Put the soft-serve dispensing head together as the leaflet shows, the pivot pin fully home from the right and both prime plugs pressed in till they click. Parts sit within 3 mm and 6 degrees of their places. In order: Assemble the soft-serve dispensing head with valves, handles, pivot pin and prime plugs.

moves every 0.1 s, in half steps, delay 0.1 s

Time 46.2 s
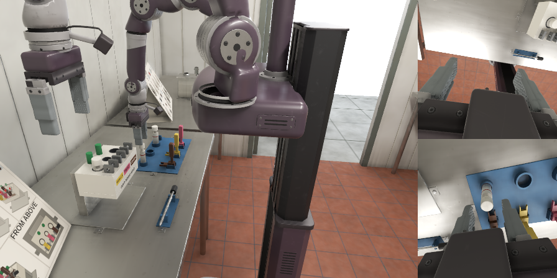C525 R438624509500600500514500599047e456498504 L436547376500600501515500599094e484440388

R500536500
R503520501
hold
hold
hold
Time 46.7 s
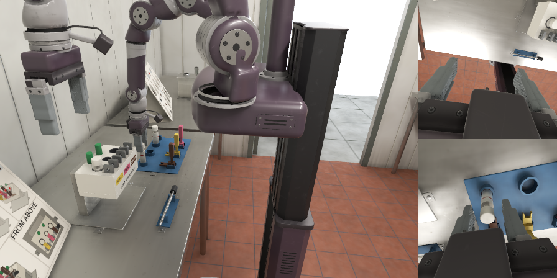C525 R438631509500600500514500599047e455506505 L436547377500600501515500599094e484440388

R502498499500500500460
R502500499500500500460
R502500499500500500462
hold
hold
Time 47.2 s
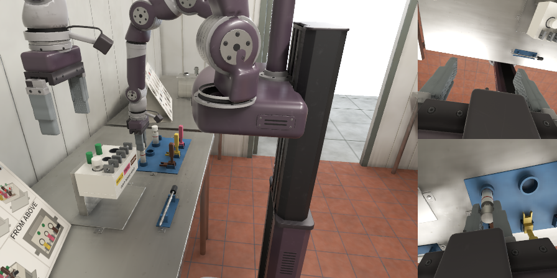C525 R438631508500600500514500599020e455506504 L436547376500600501514500599094e484440388

hold
R503476501
R503450501
R501424502
R502406499
R499390491
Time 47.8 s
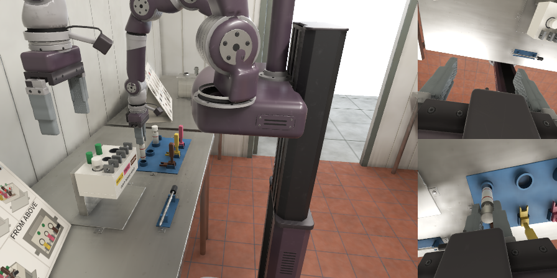C525 R438621509499600500514500599020e457496504 L436547377500600500514500599094e484440388

R496382476
R490390452
R483404427
R478418409
R474428398
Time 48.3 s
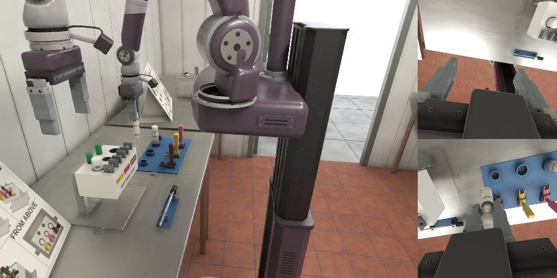C525 R436592499499600501514499599020e465472495 L436547377500600500514500599094e484440388

R474442391
R479454384
R483472380
R482486378
R485496386
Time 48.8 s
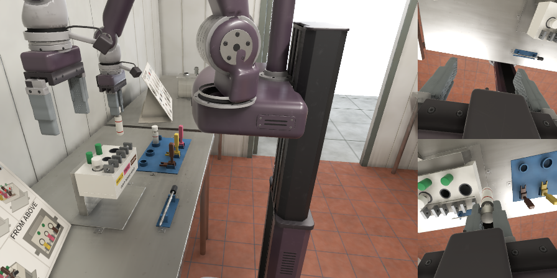C525 R429578469500600501514499599020e469465476 L436547376500600500514500599094e484440388

R489498400
R493502423
R496504450
R499504477
hold
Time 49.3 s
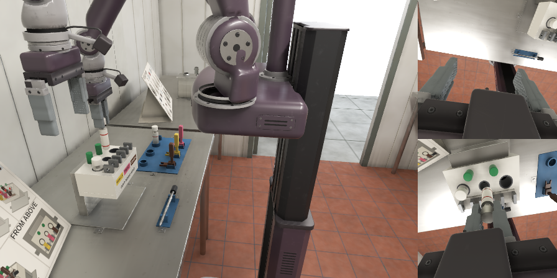C525 R426579445500600500514499599020e468469463 L436547376500600501515499599094e484440388

hold
hold
R501516502
R501532502
R501536502
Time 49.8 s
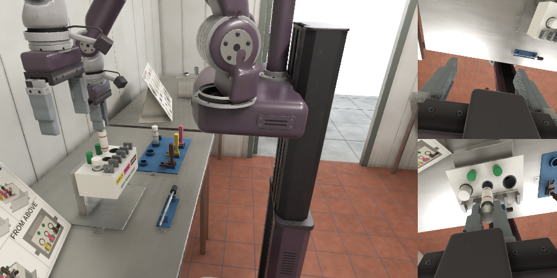C525 R426580444500600500514500599020e468471462 L436547376500600501514499599094e484440388

R502532503
R502530503
R504532502
R503542501
R503550501
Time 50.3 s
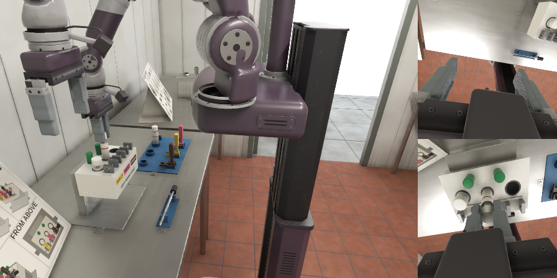C525 R425590444500600500514500599020e464478461 L436547376500600501514499599094e484440388

R503546501
R501538502
R504528502
R504520502
R503510501
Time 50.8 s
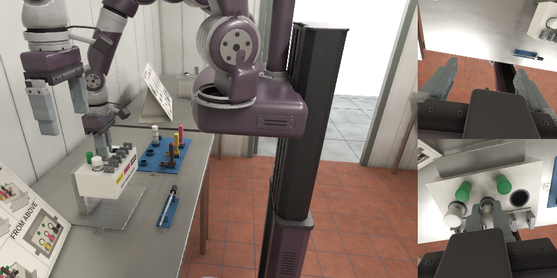C525 R425602444500600500514500599020e461487459 L436547376500600501515499599094e484440388

hold
hold
hold
R501498502
hold
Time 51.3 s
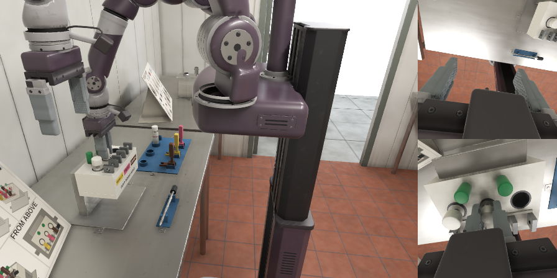C525 R425603444500600500514500599020e460488459 L436547376500600501514499599094e484440388

hold
hold
R503500501500500500518
hold
R503496501
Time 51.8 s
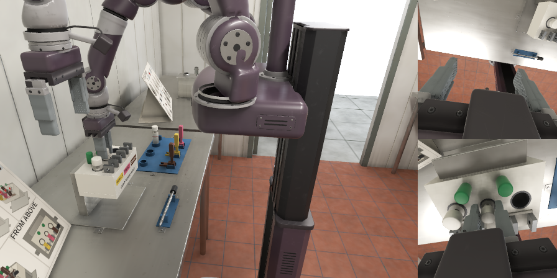C525 R425603444500600500514500599039e460488459 L436547376500600501514499599094e484440388

R504480502
R505460504500500500514
R505442516
R508432533
R513448571
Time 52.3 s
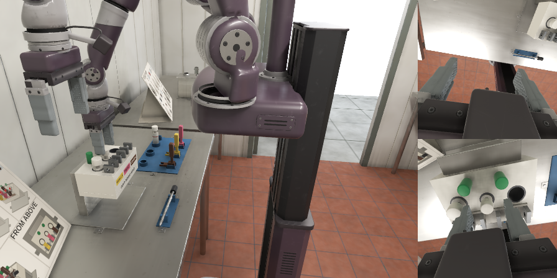C525 R426596445500600500514500599052e463481461 L436547376500600501514499599094e484440388

R519476605
R521494623
R524500628
R524510628
R524520623
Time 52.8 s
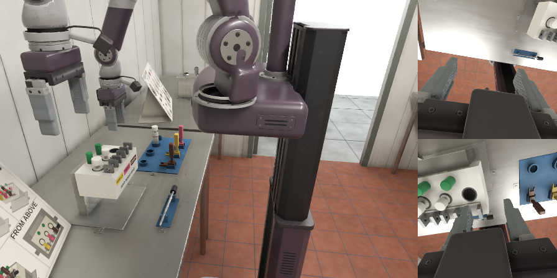C525 R430589472500600499514501599052e465471478 L436547376500600501515499599094e484440388

R524534621
R521544620
R522550617
R522550617
R522550617501498502500
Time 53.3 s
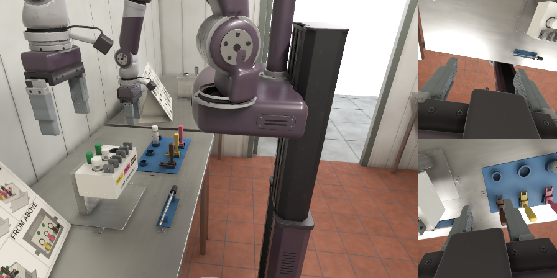C525 R436599504500600499514501599052e462477499 L436547376500600501514499599094e484440388

R521550616
R521552616
R521552616
R520548607
R519542595
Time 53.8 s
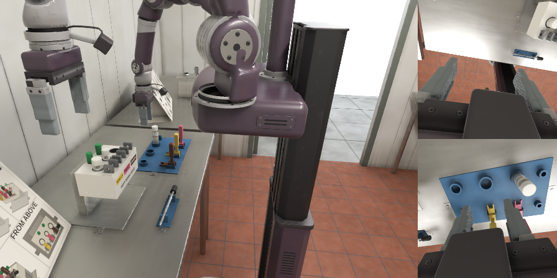C525 R441613535500600499513501599052e464491523 L436547377500600501515499599094e484440388

R515532574
R511522550
R506510527
R504502509
hold
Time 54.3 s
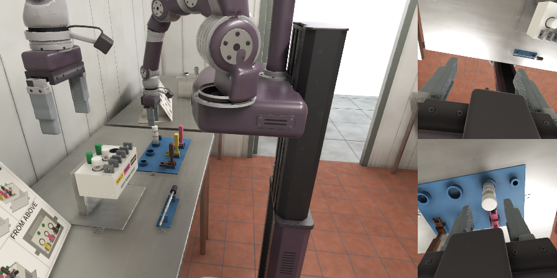C525 R444621553500600500513500599052e468501534 L436547377500600500514500599094e484440388

hold
hold
hold
R503520501
R504540502
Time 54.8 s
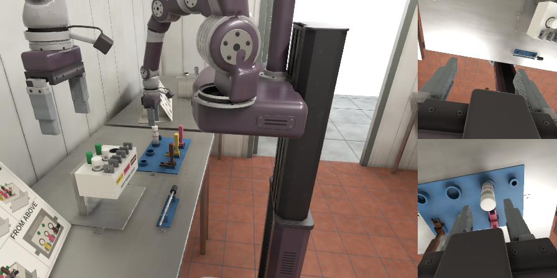C525 R444621553500600500513500599052e468501534 L436547377500600500515500599094e484440388

R503542501
R500534500
R500518500
R502504499
hold
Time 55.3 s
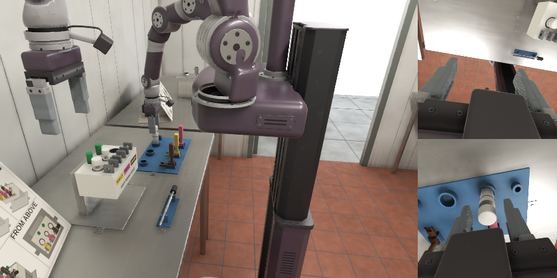C525 R444631554500600500513500599052e467510535 L436547377500600500515500599094e484440388

hold
R502498499500502500460
R502498499500502500460
R502498499500500500465
hold
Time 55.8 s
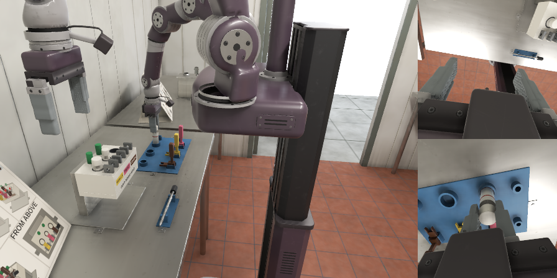C525 R445631554500600500514500599027e467510535 L436547377500600500514500599094e484440388

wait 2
R502476499
R502450499
R502424499
R503404498
R501390487
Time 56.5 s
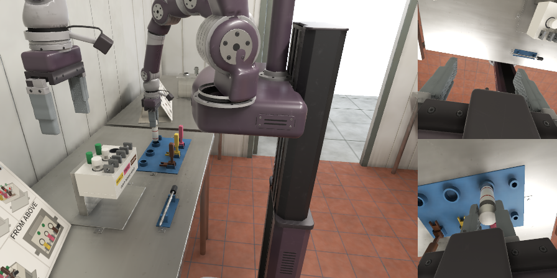C525 R444621554500600501514500599027e468501534 L436547377500600500514500599094e484440388

R498386468
R490404434
R485430404
R481450388
R479462380
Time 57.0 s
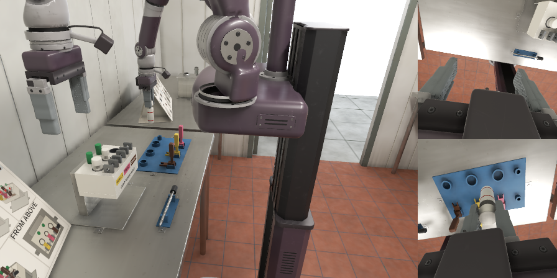C525 R442595541500600501514499599027e471477522 L436547377500600500514500599094e484440388

R480466379
R480466379
R480466379
R480466379
R480464379
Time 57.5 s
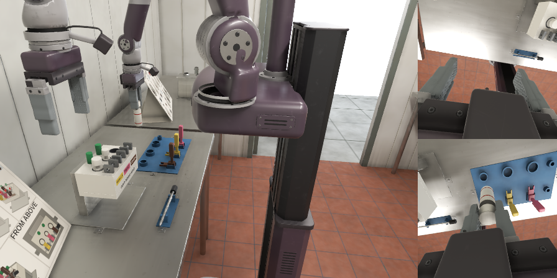C525 R436586508500600501514499599027e469468501 L436547377500600500514500599094e484440388

R480466379
R480472379
R483480380
R486488387
R488496402500500500500
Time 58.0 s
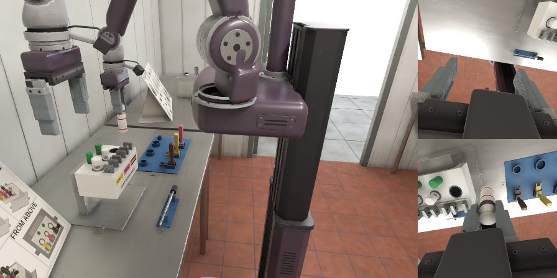C525 R430578475500600501514499599027e470464480 L436547376500600500514500599094e484440388

R492502426
R496504450
R499504477
R501500494
hold
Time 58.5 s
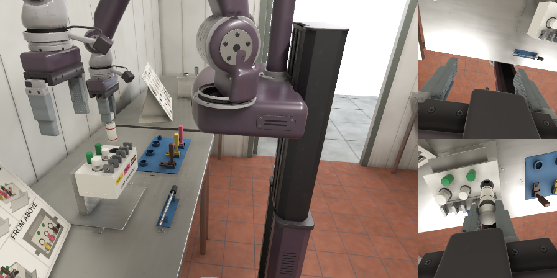C525 R427579458500600501514499599027e469467470 L436547376500600501515499599094e484440388

hold
hold
hold
R503516501
R504534502
